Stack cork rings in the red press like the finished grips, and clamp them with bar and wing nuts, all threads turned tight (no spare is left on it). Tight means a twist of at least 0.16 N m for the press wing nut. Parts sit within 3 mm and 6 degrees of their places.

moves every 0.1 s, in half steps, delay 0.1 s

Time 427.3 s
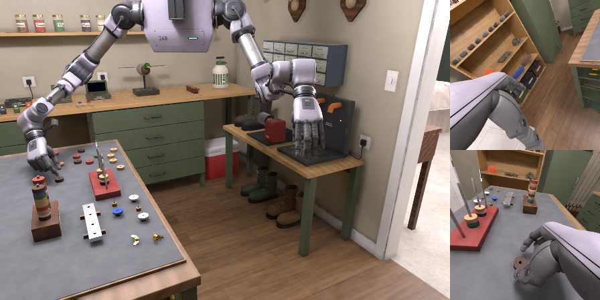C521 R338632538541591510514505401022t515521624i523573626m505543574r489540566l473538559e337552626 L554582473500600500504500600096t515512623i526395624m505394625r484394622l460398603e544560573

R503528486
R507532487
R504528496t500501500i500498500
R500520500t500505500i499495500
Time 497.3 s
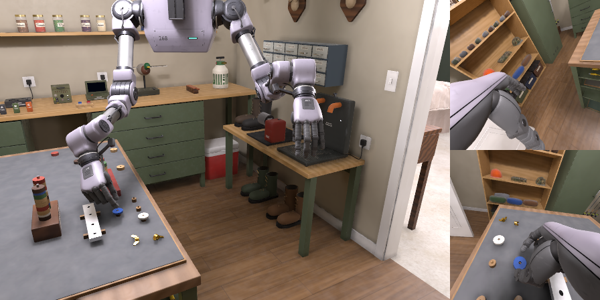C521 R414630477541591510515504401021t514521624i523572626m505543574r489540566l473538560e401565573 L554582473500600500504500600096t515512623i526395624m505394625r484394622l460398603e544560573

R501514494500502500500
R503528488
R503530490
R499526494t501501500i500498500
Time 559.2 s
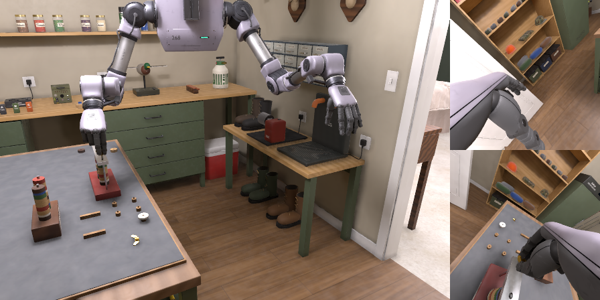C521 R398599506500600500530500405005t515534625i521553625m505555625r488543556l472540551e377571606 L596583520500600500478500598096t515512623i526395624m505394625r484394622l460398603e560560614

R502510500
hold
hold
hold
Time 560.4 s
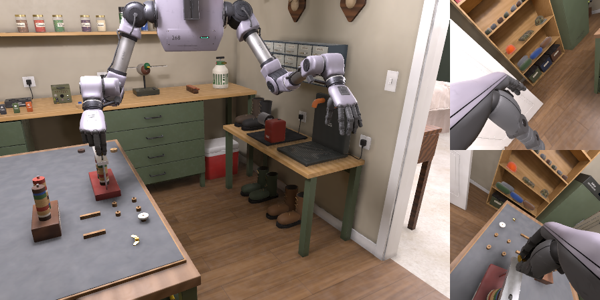C521 R398599506500600500530500405005t515534625i521553625m505555625r488543556l472540551e377571606 L596582520500600500478500598096t515512623i526395624m505394625r484394622l460398603e560560614

hold
R500500502
R498496504
R498498504
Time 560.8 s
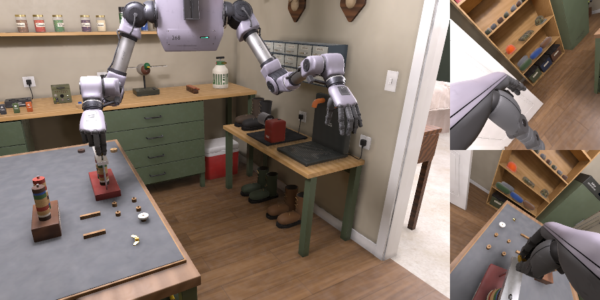C521 R398599506500600500530500405005t516534625i521553625m505555625r488543556l472540551e377571606 L596583520500600500478500598096t515512623i526395624m505394625r484394622l460398603e560560614

R498500504
R500504502
R500508502
R500508500
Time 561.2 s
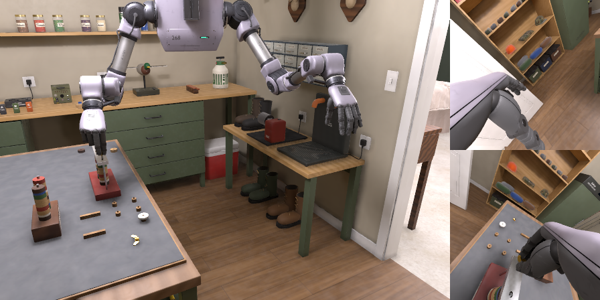C521 R398600507500600500530500405005t516534625i521553625m505555625r488543556l472540551e377571607 L596582520500600500478500598096t515512623i526395624m505394625r484394622l460398603e560560614

hold
R500500500
hold
R500500500
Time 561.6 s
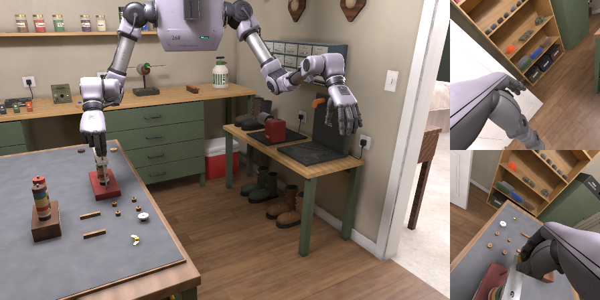C521 R398600507500600500530500405005t516534625i521553625m505555625r488543556l472540551e377571607 L596582520500600500478500598096t515512623i526395624m505394625r484394622l460398603e560560614

R500506500
R500512500
R500514500
R500514500500506500500
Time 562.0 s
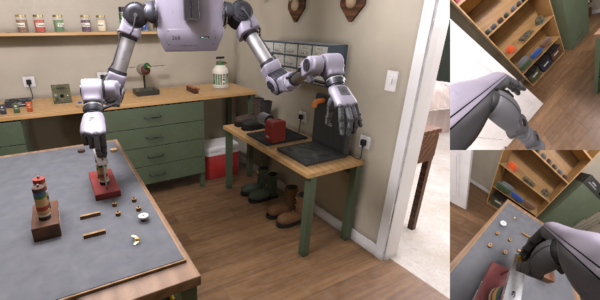C521 R398602507500600500530500405005t516534625i521553625m505555625r488543556l472540551e377572607 L596582520500600500478500598096t515512623i526395624m505394625r484394622l460398603e560560614

R500508500500538500500
R500502498500570500500
R500502498500584500500t499517495i500496498m500491496
R498502498500590500500
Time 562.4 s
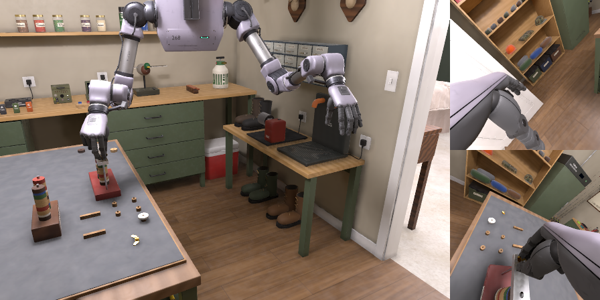C521 R398603506501600500488500401005t515534625i521552625m505555625r488543556l472540551e392576609 L596582520500600500478500598096t515512623i526395624m505394625r484394622l460398603e560560614

R498502498500590500500
R496500498502590502500t502517494m500489495
R496500498502588502500
R496502498500590502500
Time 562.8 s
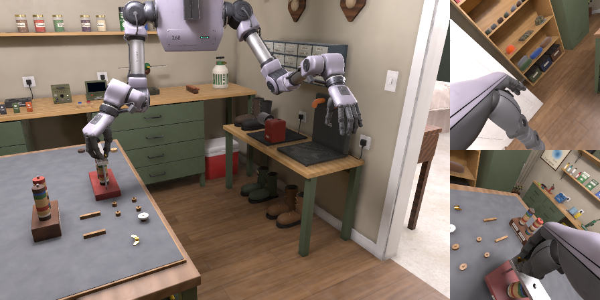C521 R397603506501600500429501429005t514534625i521552624m505556626r488543556l472540551e410576602 L596582520500600500478500598096t515512623i526395624m505394625r484394622l460398603e560560614

R496502500500590502500
R496500500500578502500t502513496i500498499m500492496
R498494500500532500500t500504499i500499500m500497499
R502486500500476500500t499500500i500501500m500501500
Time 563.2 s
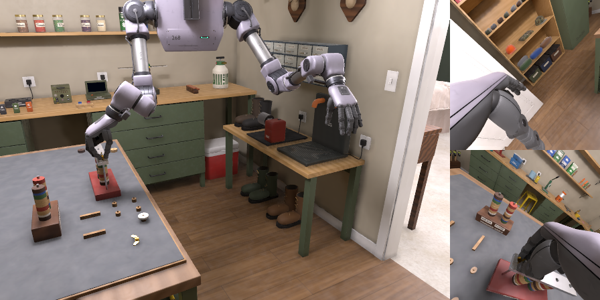C521 R397603506500600499404500472006t514533625i521553625m505556626r488543556l472540551e416573593 L596582520500600500478500598096t515512623i526395624m505394625r484394622l460398603e560560614

R504478500500430500500t500499500
R506474501500402500500i500500499m500500499
R504478504500388500500t500498500i500500499m500501500
R505486506500384500500t500497500i500502500m500504500
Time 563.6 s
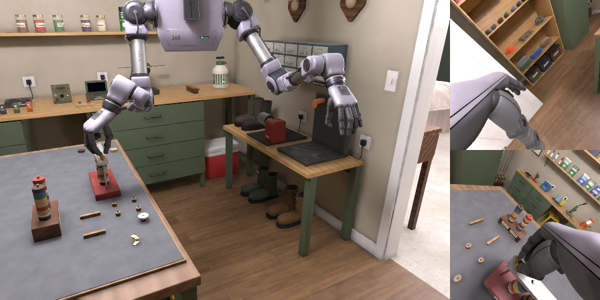C521 R398599506500600500440500420009t514532625i521555624m505557626r488543556l472540551e408576603 L596582520500600500478500598096t515512623i526395624m505394625r484394622l460398603e560560614

R502490504500380498500t500495500i501508501m500508500r500499503l500499503
R502496504500382498500t501496500i501509501r500498506l501498505
R500498504498384498500t501498500r500497507l501498506
R501498506500382498500t501500499i500503500r500499506l500499505
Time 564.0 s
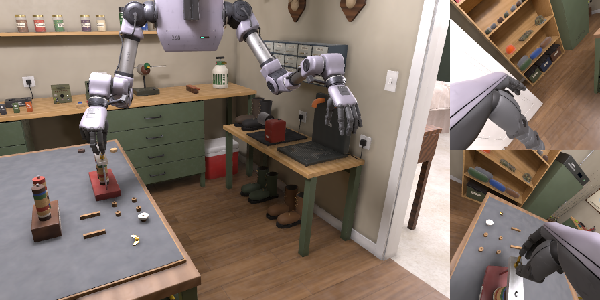C521 R398598507499600500525501403021t515528625i522563625m505564626r489540561l473538556e379572606 L596582520500600500478500598096t515512623i526395624m505394625r484394622l460398603e560560614

R499496506502384498500i500502500r500500504
R498496502500384496500t500501500l500500502
R496498502500386496500
R496498502502386496500r500500501
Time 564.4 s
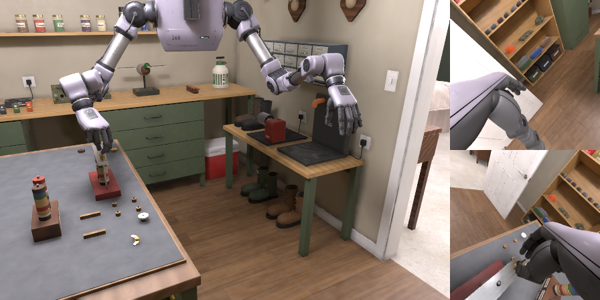C521 R398598508498600500590502456021t515529625i522565625m505565626r489540565l473538559e362561595 L596583520500600500478500598096t515512623i526395624m505394625r484394622l460398603e560560614

R498502500502398496500
R498508500502414498500t500503500i500499500m500498500
R498518502502440498500t500506500i500496500m500494500
R500522500500468500500t500506500i500496500
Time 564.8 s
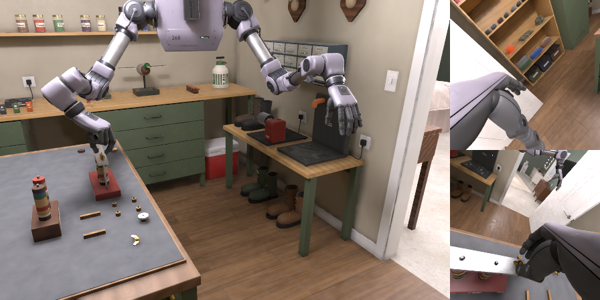C521 R397600508500600500598500517017t515531625i522564625m505562626r489540566l473538559e371559580 L596582520500600500478500598096t515512623i526395624m505394625r484394622l460398603e560560614

R500518500500492500500t500506500i500495500m500494500
R502510500500514500500t500506500i500495500m500494500
R502504500500550502500t500501499i500495500m500494499
R504502500500584500500t500500499i500495500m500499499
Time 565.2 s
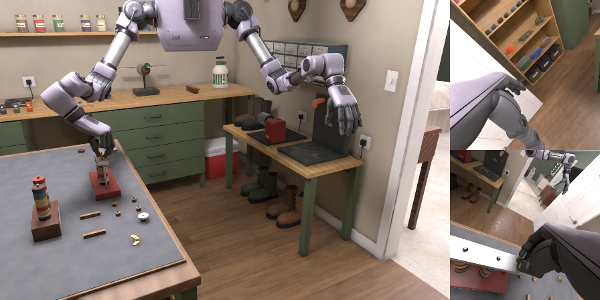C521 R397602508499600500600501505008t515535625i521558625m505557627r489540566l473538559e370560583 L596582520500600500478500598096t515512623i526395624m505394625r484394622l460398603e560560614

R504504500500602500500i500495500
R504502500500606498500i500495500
R504500498500606498500t501505499i500499499m500495498
R502502498498602498500t502511497i500498498m500493497r500500498l500500499
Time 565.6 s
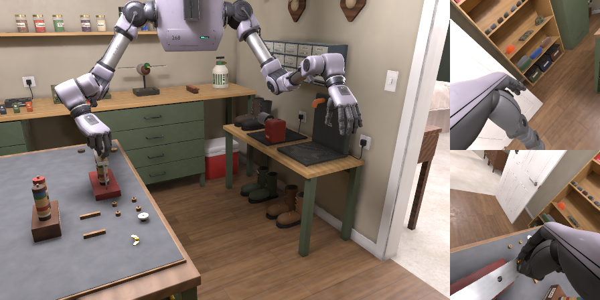C521 R398602508500600501576501435007t514534625i521553626m505559626r489540566l473538559e365564600 L596583520500600500478500598096t515512623i526395624m505394625r484394622l460398603e560560614

R502502496498604500500t502516495i500496497m500490496r500500497l500500497
R502502496498604500500t502516495i500495498
R502502496498606500500t501514495r500500497l500500498
R500502496500604502500t501515495i500497499r500500497l500500498
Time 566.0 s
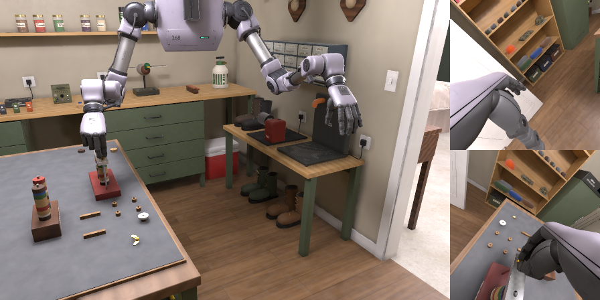C521 R398602507501600500509500400004t515536624i521551624m505557626r489540563l473538556e384574609 L596582520500600500478500598096t515512623i526395624m505394625r484394622l460398603e560560614

R500502496500606502500i500498499l500500498
R500502496500606502500r500500497l500500498
R498502496500606502500
R496502496500604502500m500491496r500501497l500501498
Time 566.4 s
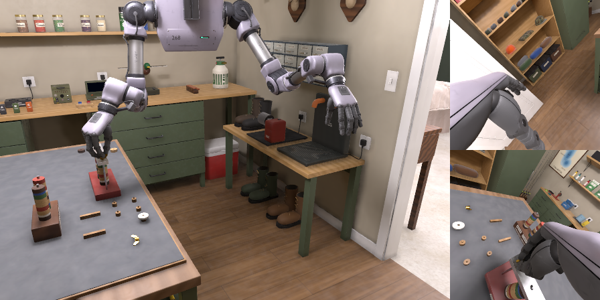C521 R398602506501600500437501423003t515536624i521551623m505557626r489541559l473538554e408577603 L596582520500600500478500598096t515512623i526395624m505394625r484394622l460398603e560560614

R496504496500606502500
R496504498500598502500
R496502498500562502500t501514495i500499500r500501499l500501498
hold
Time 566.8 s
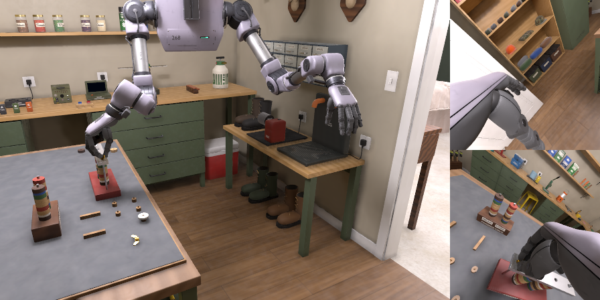C521 R397602506500600499403500477003t514536624i521551623m505557626r488542557l473539552e417573591 L596582520500600500478500598096t515512623i526395624m505394625r484394622l460398603e560560614

hold
hold
R500500500500482500500t501511497m500493497r500501499
R500496500500458500500t500504499i500499500m500498499r500500499
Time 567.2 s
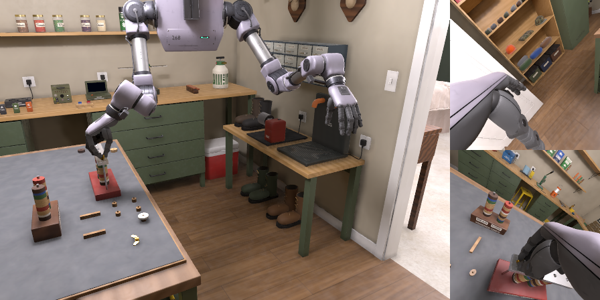C521 R397602506500600500404500473002t514536624i521551624m505557626r488543556l472540551e417573592 L596582520500600500478500598096t515512623i526395624m505394625r484394622l460398603e560560614

R502488500500428500500t500499500i500501500m500501500r500499500
R504480502500402500500t500498500r500499501
R504480504500388500500t500497501i500501500m500503501r500500501
R504484504500384500500t500496500i500504500m500503500r500500502l500499501
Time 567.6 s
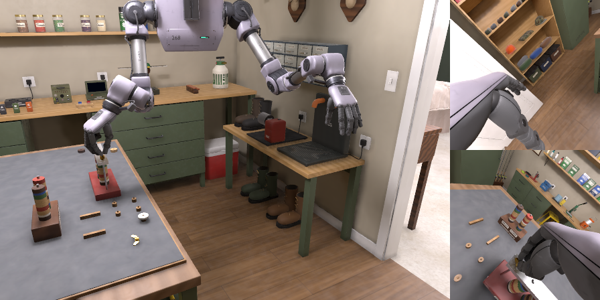C521 R398599506500600501441501419004t514536624i521552624m505558626r488542557l472540551e407577603 L596582520500600500478500598096t515512623i526395624m505394625r484394622l460398603e560560614

R502490504498384498500t500494500i501510501m500506500r500499505l500499504
R501496506498382498500t500494500i501511501m500506500r500498506l500498506
R499498506500382498500i501508501r500499506l500499506
R498498504502384498500i500504501r500499504l500499504
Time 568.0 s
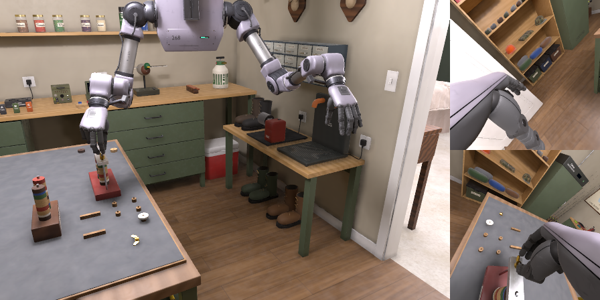C521 R398598507499600500524501403019t514529624i522563625m505564626r489540563l473538557e379572607 L596583520500600500478500598096t515512623i526395624m505394625r484394622l460398603e560560614

R498496504502382496500r500500503l500500503
R498496504502384496500t501500500i500501500
R496498502500384496500
R498498500500386496500
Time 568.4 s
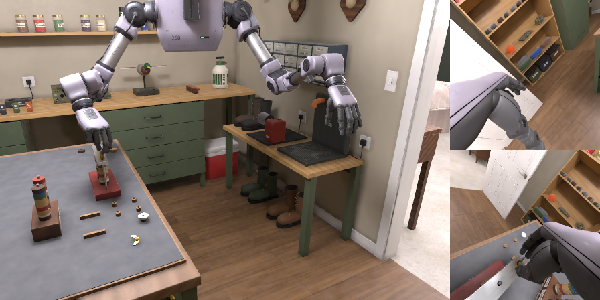C521 R398598508499600500590501456021t515529624i522564625m505565626r489540566l473538559e362561595 L596582520500600500478500598096t515512623i526395624m505394625r484394622l460398603e560560614

R496502500502396498500
R498508500502412498500t500501500i500499500m500497499
R498518502502440498500t500505500i500496500m500494499
R498524502502470500500
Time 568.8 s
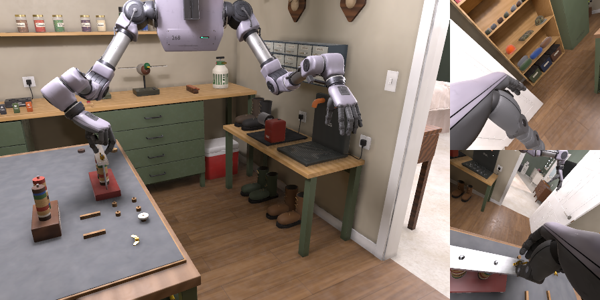C521 R397600508500600500598500518017t515530624i522563625m505562625r489540566l473538560e371559580 L596582520500600500478500598096t515512623i526395624m505394625r484394622l460398603e560560614

R500518502502492502500t500504500i500496500m500496500
R502508500500514500500t500504500i500496500m500496500
R502502498500552500500t500499500i500496500m500496500
R502502500500586500500i500495500m500501500
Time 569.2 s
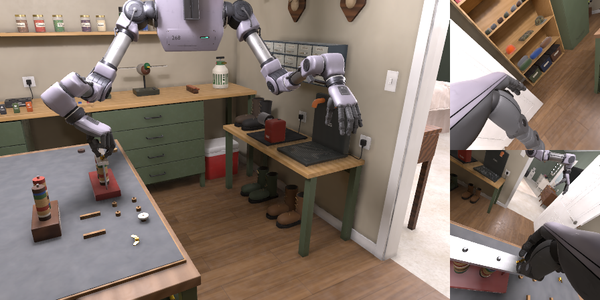C521 R397602508500600500600500505010t515533625i521558625m505558626r489540566l473538560e370560583 L596582520500600500478500598096t515512623i526395624m505394625r484394622l460398603e560560614

R504502500500600500500i500495500
R504500498500602500500i500495500
R502500496498602500500t500502500i500498500
R502500498498604500500t501507499i500499499m500496499r500500499l500500499
